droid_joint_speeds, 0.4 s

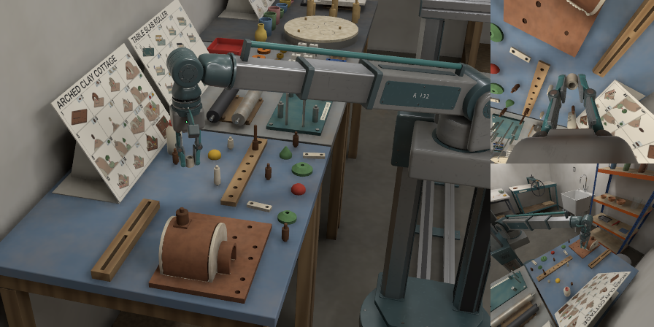R joints 58 102 151 151 0 -102 -88, 448 -629 168, -1 0 -100, 51 -86 0, 20. Torso joints 592. Base. Camera 1691 -149 942, -83 -23 -51, -27 96 0

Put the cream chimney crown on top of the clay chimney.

[-0.26, 0.06, 0.050, 0.050, 0.00, -0.06, 0.26, 1.00, 0.000, 0.000, 0.000, 0.000]
